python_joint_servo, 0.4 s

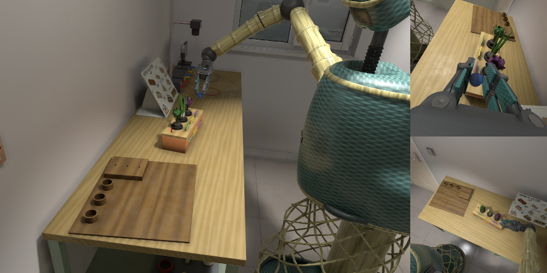R joints 145 44 0 95 12 -66 59, 699 -404 205, -3 79 -62, 100 4 0, 28. Torso joints 657. Base. Camera 349 1071 735, 18 -87 -47, -97 -24 8
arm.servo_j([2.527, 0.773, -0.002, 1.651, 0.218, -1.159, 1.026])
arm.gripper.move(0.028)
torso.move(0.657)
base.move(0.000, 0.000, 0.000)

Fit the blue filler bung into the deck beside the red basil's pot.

arm.servo_j([2.400, 0.765, 0.053, 1.557, 0.236, -1.164, 0.991])
arm.gripper.move(0.019)
